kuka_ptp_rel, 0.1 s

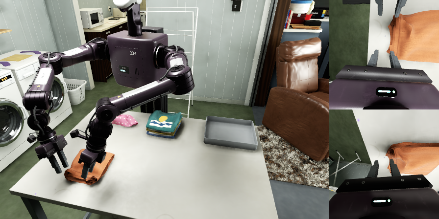R joints 90 15 -103 57 -58 18 33, 644 -23 882, 12 37 -92, -95 -21 -21, 32. L joints 93 31 -106 80 -53 4 61, 622 90 884, 26 -29 -92, -96 -21 -21, 32. Torso joints 703. Base. Camera 1028 622 1513, -78 -37 -51, -42 91 -1

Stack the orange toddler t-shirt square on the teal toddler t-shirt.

R: PTP_REL {A1 0.13, A2 0.84, A3 0.37, A4 1.46, A5 -0.59, A6 -0.18, A7 0.48}
L: PTP_REL {A1 0.06, A2 0.50, A3 0.33, A4 1.27, A5 -0.43, A6 -0.25, A7 0.67}
